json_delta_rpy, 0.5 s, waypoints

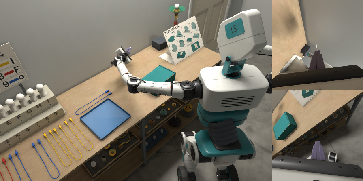R 359 -93 886, 22 45 -87, 3 -89 -46, 0. L 663 559 942, 93 -32 -20, 35 54 76, 0. Base. Camera -784 530 1858, 72 0 -69, -6 -100 -6

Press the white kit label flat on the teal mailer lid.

{"right": {"position": {"x": -0.4, "y": 0.6, "z": 0.3}, "rotation": {"roll": 0.0, "pitch": -0.1, "yaw": 0.0}}, "left": {"position": {"x": -1.0, "y": 1.3, "z": 0.4}, "rotation": {"roll": 0.0, "pitch": 0.0, "yaw": 0.2}}, "base": {"forward": -34.4, "left": -4.8, "turn_left": 17.1}}
